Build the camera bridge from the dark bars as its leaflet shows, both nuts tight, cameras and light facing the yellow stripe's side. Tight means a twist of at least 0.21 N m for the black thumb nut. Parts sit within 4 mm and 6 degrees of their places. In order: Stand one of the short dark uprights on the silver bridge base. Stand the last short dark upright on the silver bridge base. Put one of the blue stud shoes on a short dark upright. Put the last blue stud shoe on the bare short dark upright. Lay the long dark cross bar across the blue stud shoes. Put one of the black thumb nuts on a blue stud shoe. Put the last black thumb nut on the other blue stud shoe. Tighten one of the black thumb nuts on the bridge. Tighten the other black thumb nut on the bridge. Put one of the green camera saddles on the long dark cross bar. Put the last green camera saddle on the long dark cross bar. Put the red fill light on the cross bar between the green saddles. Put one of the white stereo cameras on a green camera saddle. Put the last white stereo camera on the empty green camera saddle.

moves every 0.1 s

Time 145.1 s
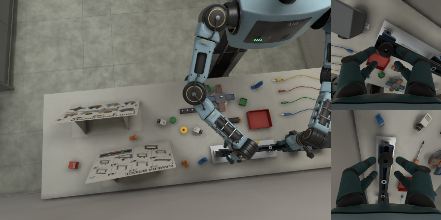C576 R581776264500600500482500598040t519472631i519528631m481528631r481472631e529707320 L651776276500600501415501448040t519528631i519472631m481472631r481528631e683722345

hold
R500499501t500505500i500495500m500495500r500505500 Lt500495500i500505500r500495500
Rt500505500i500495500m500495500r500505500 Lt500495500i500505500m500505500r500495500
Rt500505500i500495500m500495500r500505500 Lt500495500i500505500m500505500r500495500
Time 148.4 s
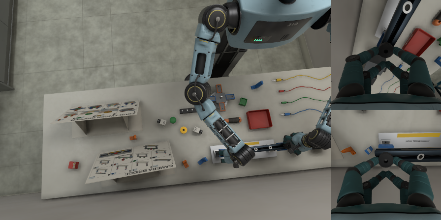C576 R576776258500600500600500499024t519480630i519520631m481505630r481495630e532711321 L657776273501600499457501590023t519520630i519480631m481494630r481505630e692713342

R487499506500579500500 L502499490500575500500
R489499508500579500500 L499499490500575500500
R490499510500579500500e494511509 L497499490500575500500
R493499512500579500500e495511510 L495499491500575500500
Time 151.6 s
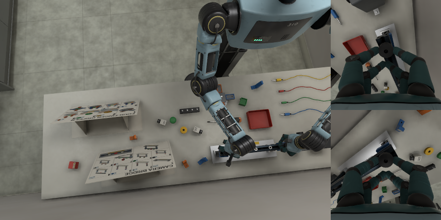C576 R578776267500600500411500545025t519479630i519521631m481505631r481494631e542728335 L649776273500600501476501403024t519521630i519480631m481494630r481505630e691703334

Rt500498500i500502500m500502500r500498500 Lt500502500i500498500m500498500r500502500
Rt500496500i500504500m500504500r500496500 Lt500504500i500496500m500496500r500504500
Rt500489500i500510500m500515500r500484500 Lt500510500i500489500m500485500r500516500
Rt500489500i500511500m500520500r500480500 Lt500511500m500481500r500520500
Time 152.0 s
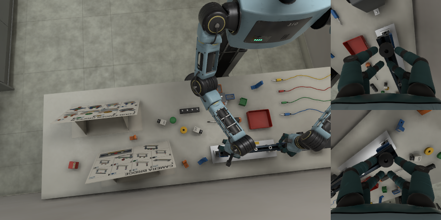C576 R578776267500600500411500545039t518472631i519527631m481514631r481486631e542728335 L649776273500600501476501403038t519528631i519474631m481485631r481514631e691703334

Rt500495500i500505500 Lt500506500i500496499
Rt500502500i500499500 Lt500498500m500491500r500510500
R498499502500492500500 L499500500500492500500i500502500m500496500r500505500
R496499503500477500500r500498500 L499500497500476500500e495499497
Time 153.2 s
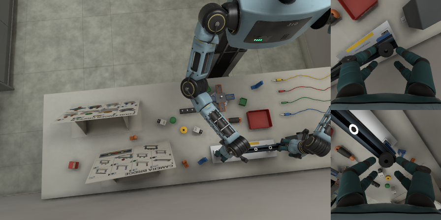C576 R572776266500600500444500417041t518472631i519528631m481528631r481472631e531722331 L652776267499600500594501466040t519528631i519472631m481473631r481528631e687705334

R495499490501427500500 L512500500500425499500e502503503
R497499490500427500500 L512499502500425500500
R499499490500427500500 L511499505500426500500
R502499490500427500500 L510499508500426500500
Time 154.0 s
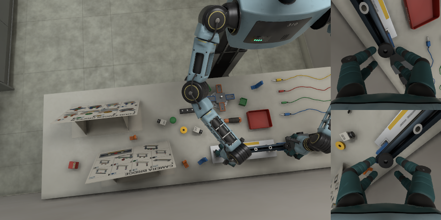C576 R574776259500600500585500447041t518472631i519528631m481528631r481472631e530713323 L658776270500600500526500596040t519528631i519472631m481473631r481528631e691710339

R510499497500427500500 L501499513500425500500
R511499499500428500500 L498499513500425500500
R512499502500427500500 L495500513500425500500
R511499505500427500500 L493499512500426500500
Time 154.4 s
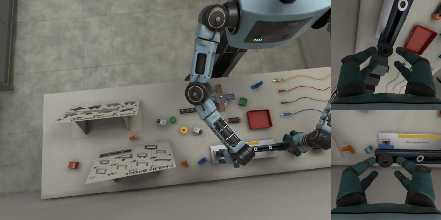C576 R577777259500600500597500524041t518472631i519528631m481528631r481472631e533710321 L657776274500600500447500585040t519528631i519472631m481473631r481528631e692713342

R510499507500427500500 L491499510500426500500
R509499508500427500500 L490499508500425500500e489513504
R507499510500427500500 L489500506500425500500e487512502
R505499512500427500500 L488500503500425500500e484511501
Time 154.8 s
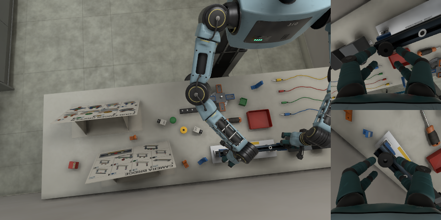C576 R580776261500600500550500587041t518472631i519528631m481528631r481472631e533709320 L654776276500600500402500519040t519528631i519472631m481473631r481528631e690718345

R503499512500431500500 L488499501500429500500e482511499
R500499511500437500500 L489499499500436499500
R499499509500452500500 L492499499500450499500
R499499507501470500500 L495500499
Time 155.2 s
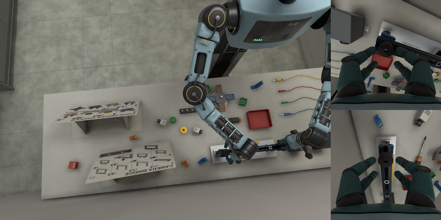C576 R581776264500600499487501599041t518472631i519528631m481528631r481472631e530708320 L651776276500600500411500454040t519528631i519472631m481473631r481528631e684721345

R499500504 L498500500500486500500
L500500501500495500500
R500499501500499500500 L500499501
R500499501 L500499501
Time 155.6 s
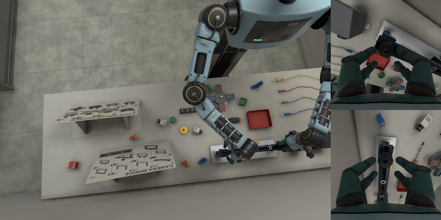C576 R581776264500600500480500598041t518472631i519528631m481528631r481472631e529707320 L651776276500600501415501448040t519528631i519472631m481473631r481528631e683722345

hold
Rt500504500i500495500m500495500r500505500 Lt500496500i500505500m500504500r500496500
hold
Rt500504500i500495500m500495500r500505500 L500499500t500496500i500505500r500496500
Rt500504500i500495500m500495500r500505500 Lt500496501i500505500m500504501r500496501
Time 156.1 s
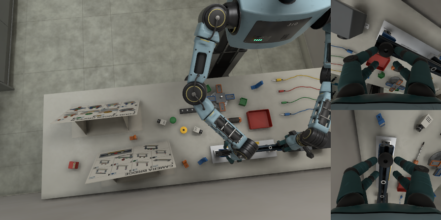C576 R581776264500600500480500598033t518475631i519524631m481524631r481476631e529707320 L651776275500600501415501448032t519525631i519476631m481476631r481524631e683722345

R500499501t500504500i500495500m500495500r500505500 Lt500496500i500505500m500504500r500496500
Rt500504500i500495500m500495500r500505500 Lt500495500i500505500m500504500r500496500
Rt500499500i500501500m500495500r500505500 Lt500499500i500500499m500505500r500495500
Ri500501500m500495500r500505500 Li500500499r500495500
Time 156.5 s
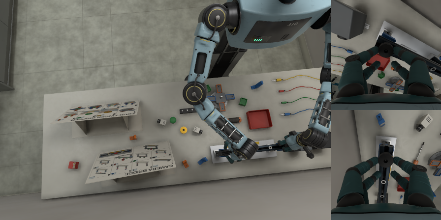C576 R581776264500600500480500598028t518478631i519522631m481518631r481482631e529707320 L651776275500600501415501448027t519522631i519478632m481480631r481520631e683722345

Rm500495500r500505500 Lm500504500r500495500
Rm500495500r500505500 Lm500505500r500495500
Rm500495500r500505500 Li500501500r500495500
Rm500495500r500505500 Li500500501m500505500r500495500
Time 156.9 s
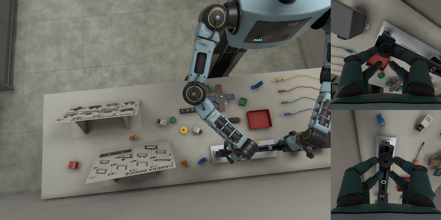C576 R581776264500600500480500598030t518477631i519523631m481513631r481488631e529707320 L651776275500600501415501448028t519522631i519477631m481485631r481514631e683722345

Rm500495500r500505500 Lm500505500r500495500
Rm500495500r500505500 Lm500505500r500495500
Rm500495500r500505500 Li500500499m500505500r500495500
Rt500502500i500496499m500497499r500503499 Lm500505500r500495500
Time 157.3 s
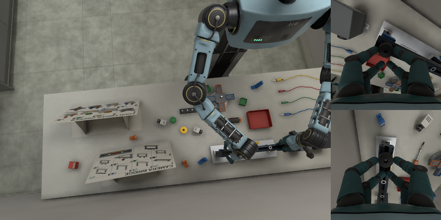C576 R581776264500600500480500598030t518477631i519523631m481507631r481493631e529707320 L651776275500600501415501448029t519522631i519477632m481491631r481509631e683722345

Rt500508498i500486496m500489495r500511495 Lm500505500r500495500
Rt500504500i500495500m500497500r500503500 Lt500496499i500505499m500503499r500497499
R500499500500509500500t500502499i500496499m500496498r500504498 L502500502500509500500t500491497i500514496m500511494r500489494
R500499497500525500500t500507498i500488496m500488494r500512494e505498498 L504500503500524500500t500485495i500522492m500518489r500481489
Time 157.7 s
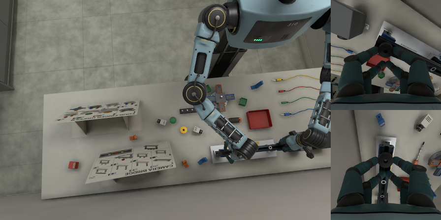C576 R581776264500600500481500598027t518478631i519521631m481507631r481493631e529707320 L651776275500600501414501449026t519521631i519478631m481493631r481506631e683722345

R500500494500544500500t500513495i500479491m500480488r500520488 L507499504500542500500t500485494i500523491m500520488r500480488
R499500491499561500500t500514495i500477490m500478487r500522487 L509499504500557500500t500485494i500523491r500480488
R497499490499571500500t500514495 L511499503500567500500
R495499490499576500500i500478491 L512499501500572500500e516484495
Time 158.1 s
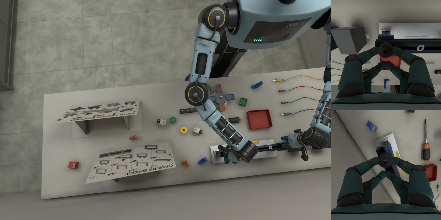C576 R580776261500600500537500593024t518479630i519520631m481505630r481495630e532708319 L653776276501600500400501500024t519519630i519479631m481494630r481505630e687720345

R492499492500578500500 L512499498500574501500t500486495
R490499494500579500500 L511499496500574500500
R488499496500579500500 L509499494500574500500
R487499499500579500500 L508499492500575500500
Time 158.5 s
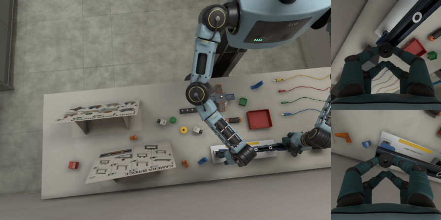C576 R578776259500600501595500532024t518479630i519520631m481505630r481495630e533709320 L657776274501600500432501573024t519519630i519479631m481494630r481505630e691715343

R486499501499579500500 L505499491500575500500
R487499504499579500500e494508505 L503499489500575500500
R488499507500579500500e493508507 L501499489500575500500
R489499509500579500500e493509507 L498499489500575500500
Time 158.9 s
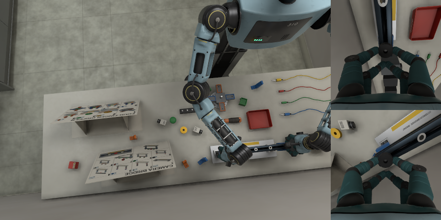C576 R574777259500600500586500449024t518479630i519520631m481505630r481495630e531712323 L658776271500600499507501600024t519519630i519479631m481494630r481505630e691711340

R491499511500579500500 L496499490500575500500
R493499513500579500500 L494499491500574500500
R496499514500579500500 L492499493500574500500
R499499514500580500500 L490499495500575500500
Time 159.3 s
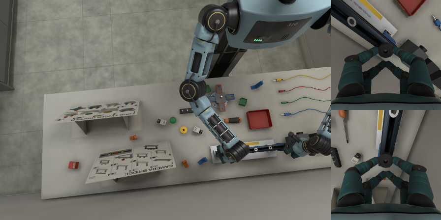C576 R571777262500600500516500401024t518480630i519520631m481505630r481495630e529717326 L656776268500600500578500563024t519519630i519479631m481494630r481505630e689708336

R502499514500580500500 L488499497500575500500e491490489
R505499513500579500500 L488499499500575500500e492490490
R507499512500579500500 L488499502500575500500
R509499510500579500500 L488499504500575500500
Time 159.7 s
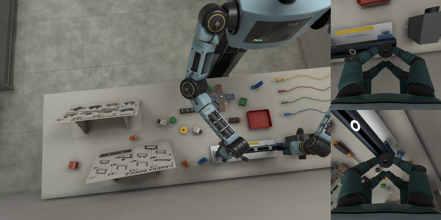C576 R573777266500600500435500424024t518480630i519520631m481505630r481495630e531722331 L653776267500600500599500486024t519519630i519479631m481494630r481505630e687705334

R511500508500579500500 L489499507500575500500
R512499506500579500500 L490499509500575500500
R512499503499575500500e523508506 L492499510500574500500
R511499501499569500500e522505504 L494499512500574500500
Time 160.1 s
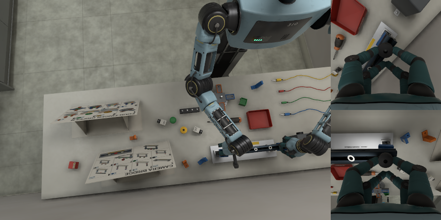C576 R576777268500600500400500500024t518479630i519520631m481505630r481495630e537726334 L649776269500600500557500418024t519519630i519479631m481494630r481505630e688704333

R508499500500553500500 L496499512500571500500
R505499500500533500500 L498499512500565500500
L500499510500550500500
L501499506500531500500
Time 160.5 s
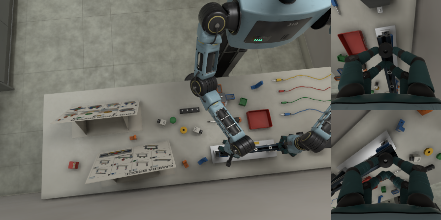C576 R578777267500600500411500545024t518480630i519520631m481505630r481495630e542727335 L649776272500600500488500401024t519519630i519479631m481494630r481505630e690703334

R500499501
hold
hold
hold
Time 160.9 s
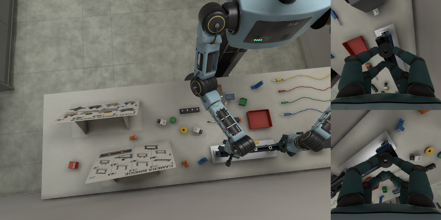C576 R578777267500600500411500546024t518479630i519520631m481505630r481495630e542727335 L649776272500600501476501403024t519519630i519479631m481494630r481505630e691703334

hold
Rt500507498i500488496m500489495r500511495 Lt500493498i500512496m500510495r500490495
Rt500499500i500500501m500499500r500499500 Lt501500500i500501500m500499500r500499500
Rt500498500i500502500m500502500r500498500 Lt500502500i500498500m500498500r500502500
Rt500496500i500504500m500504500r500496500 Lt500504500i500496500m500496500r500504500
Rt500490501i500510500m500516500r500485500 Lt499510500i500489500m500485500r500516500
Rt500490500i500511499m500520500r500481500 Lt499511500i500489500m500481500r500520500
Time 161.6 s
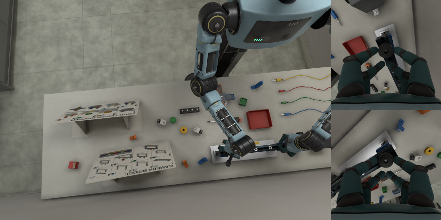C576 R578777267500600500411500546034t518474630i519524631m481511631r481489631e542727335 L649776272500600500476500403034t519525631i519474631m481489631r481510631e691703334

Rt500496501i500506500r500483500 Lt500505500i500495500
Rt500502500i500499500 Lt500499500i500502500r500510500
R498499502500491500500i500497500 L499499501500491500500m500496500r500505500
R496499503500476500500m500502500 L499499498500476500500e495499497
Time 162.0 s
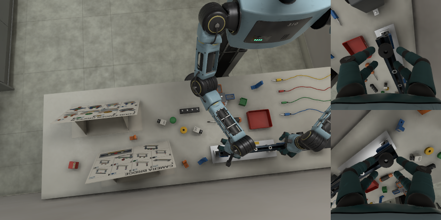C576 R578777267500600500410500544042t518471631i519529631m481527631r481473631e542727335 L649776272500600500477500403042t519529631i519471631m481473631r481527631e691703334

R493499503500459500500 L499499495500458500500
R490500503500444500500 L500499492500443500500
R488500501500435500500 L501499491500433500500
R488500499500430500500 L504500490500428500500
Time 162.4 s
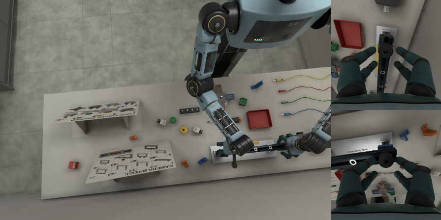C576 R576777268500600500400500493040t518472631i519528631m481528631r481472631e537726334 L649776270500600501531501405040t519528631i519472631m481473631r481528631e688703333

R489499497500428500500 L506500492500426500500
R490499495500427500500 L508500493499425500500
R491499494501427500500e485483486 L511499495499425499500e498503500
R492499492501427500500 L512499498500425500500e500502501
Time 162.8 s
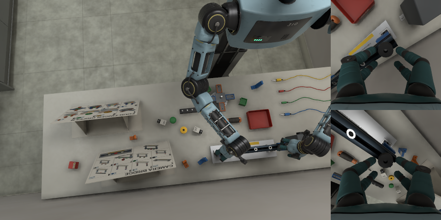C576 R573777266500600500436500424040t518472631i519528631m481528631r481472631e531722331 L651776267499600500590501457040t519528631i519472631m481473631r481528631e687705334

R494499490501427500500 L512499500500425500500
R497499489500427499500 L512499503500425500500
R500499489500427499500 L511499505500425500500
R502499490500427500500 L511500507500426500500
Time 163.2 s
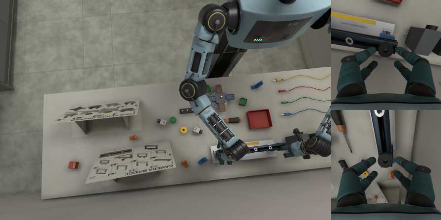C576 R571777263500600500510500401040t518472631i519528631m481528631r481472631e529717327 L655776267500600500593500537040t519528631i519472631m481473631r481528631e688707335

R505499491500427500500 L509500509500426500500
R507499492500427500500 L508500511500425500500
R509499493500427500500 L505499512500425500500e507508509
R509499495500427500500 L503499513500425500500
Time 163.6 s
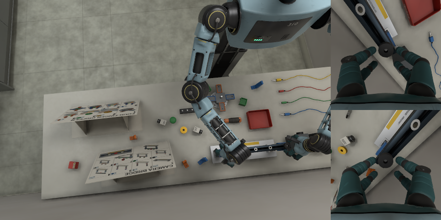C576 R573777259500600500579500438040t518472631i519528631m481528631r481472631e531713323 L658776270500600500536500593040t519528631i519472631m481473631r481528631e691710339

R510499497500427500500 L500499514500425500500
R511498500500427500500 L498499514500425500500
R511499502500427500500 L495500513500425500500
R511499505500426500500 L493499511500425500500
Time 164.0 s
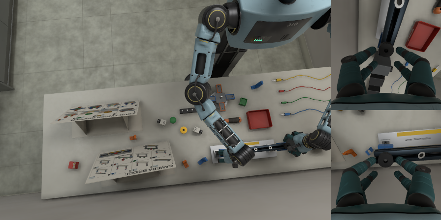C576 R577777258500600500599500514040t518472631i519528631m481528631r481472631e533710321 L658776274500600500456500590040t519528631i519472631m481473631r481528631e692714342

R510499507500426500500 L491500510500425500500e492511505
R509499508500427500500 L489499508500426500500
R507499510500427500500 L489500506500425500500
R505499512500427500500e494493497 L488499503500425500500
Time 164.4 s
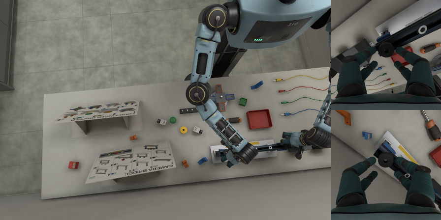C576 R580777260500600500558500581040t518472631i519528631m481528631r481472631e533708320 L655776276500600500404500529040t519528631i519472631m481473631r481528631e690717344

R503499512500431500500 L488500501500429499500
R500499511500437500500 L489499499500436499500
R499500510501451500500 L492499498500450499500
R499500506500470500500 L495500499500469500500
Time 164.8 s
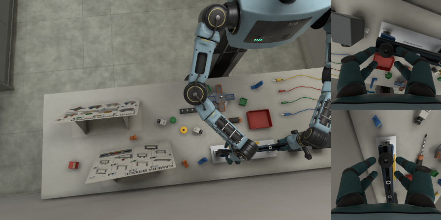C576 R581777264500600500491500600040t518472631i519528631m481528631r481472631e530707319 L651776275500600500409500458040t519528631i519472631m481473631r481528631e684721345

hold
R500499502
hold
hold
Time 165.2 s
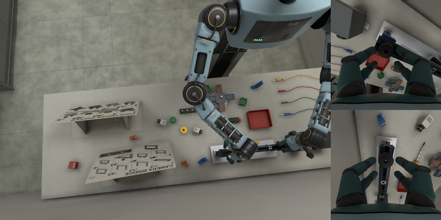C576 R581777264500600499479500598040t518472631i519528631m481528631r481472631e529707320 L651777275500600501415500447040t519528631i519472631m481473631r481528631e683722345

hold
Rt500505500i500495500m500495500r500505500 Lt500496500i500505500m500504500r500495500
hold
Rt500505500m500495500r500505500 Lt500496500i500505500
Rt500505500i500495500m500495500r500505500 Lt500496500i500505500m500504500r500496500
